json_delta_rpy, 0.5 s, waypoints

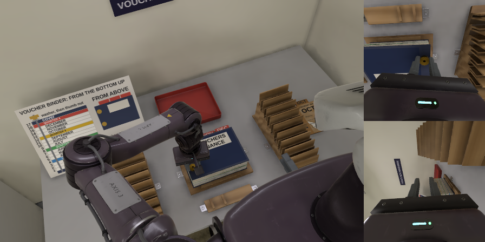R 345 -200 138, 100 0 0, 0 -6 -100, 25. L 447 91 111, 0 0 -100, 14 99 0, 23. Base. Camera 6 198 1034, 56 -12 -82, -33 -94 -9

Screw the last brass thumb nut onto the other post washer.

{"right": {"position": {"x": 0.1, "y": -0.3, "z": -0.2}, "rotation": {"roll": 0.4, "pitch": 0.1, "yaw": 0.0}}, "left": {"position": {"x": -0.4, "y": -0.8, "z": -0.6}, "rotation": {"roll": 0.2, "pitch": 0.1, "yaw": -47.8}, "grip": 0.16}, "base": {"forward": -0.3, "left": 0.3, "turn_left": 0.0}}
